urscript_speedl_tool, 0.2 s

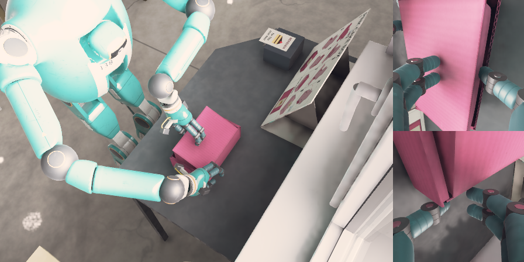R -65 1130 492, 45 76 46, 52 -65 55, 20, tips 0 -19 145, 12 17 147, -12 18 147. L -135 1082 616, 26 95 -19, -78 32 53, 45, tips 0 32 146, 12 -30 147, -12 -30 147. Base. Camera 1185, -9 86 51, 99 11 0

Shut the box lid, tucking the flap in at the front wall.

speedl(in_tool([0.000, 0.000, 0.000, 0.00, 0.00, 0.00]), a=5) # right
rq_move(216) # right
set_thumb([0.000, 0.000, 0.000]) # right
set_index([0.000, 0.000, 0.000]) # right
set_middle([0.000, 0.000, 0.000]) # right
speedl(in_tool([-0.002, 0.020, -0.005, -0.50, 0.03, -0.01]), a=5) # left
rq_move(158) # left
set_thumb([0.000, 0.023, 0.001]) # left
set_index([0.000, -0.015, 0.000]) # left
set_middle([0.000, -0.028, 0.001]) # left
set_base([0.000, 0.000, 0.00])
